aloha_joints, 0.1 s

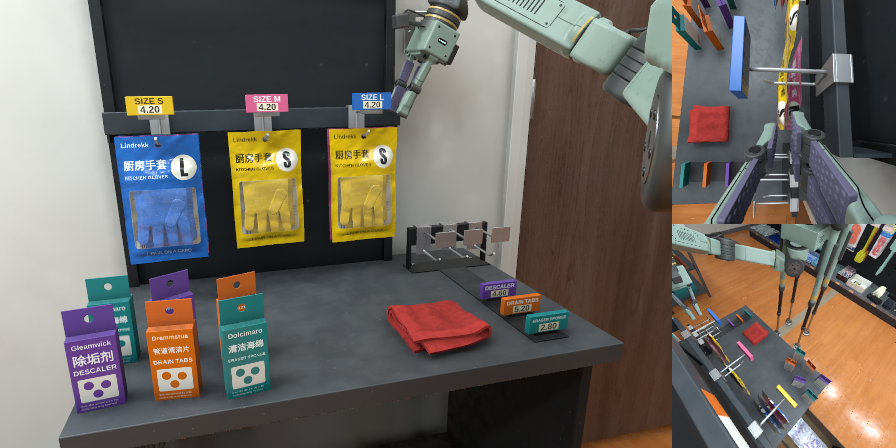R joints 54 97 -60 76 108 -102 131, 791 -82 1044, 14 41 -90, 98 -19 7, 14. Torso joints 604. Base. Camera 48 404 1056, 88 -41 -26, -43 -90 -2
[0.946, 1.685, -1.040, 1.324, 1.886, -1.789, 2.279, 0.12, 0.604, 0.000, 0.000, 0.000]

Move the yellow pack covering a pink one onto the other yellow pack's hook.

[0.939, 1.679, -1.047, 1.324, 1.884, -1.788, 2.284, 0.12, 0.603, 0.000, 0.000, 0.000]
